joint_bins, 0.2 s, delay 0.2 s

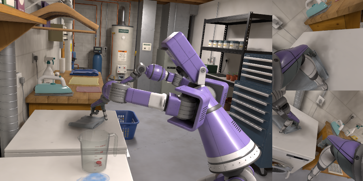R joints 127 37 -80 78 -97 67 -167, 659 -125 142, 0 0 -100, 87 50 0, 96, tips 15 -12 123, 21 103 125, 3 107 125, -13 107 122. L joints 130 27 -106 78 67 -65 71, 677 122 24, -5 -1 -100, -98 -21 5, 72, tips 15 12 123, 15 -106 124, 6 -43 74, -10 -40 67. Torso joints 330. Camera -287 1170 529, 54 -82 -21, -83 -56 7

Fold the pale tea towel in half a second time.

128 128 128 128 128 128 128 255 128 128 128 128 128 128 128 128 128 128 128 128 127 127 129 124 130 129 125 158 128 124 129 128 134 129 128 128 128 128 128 128 128
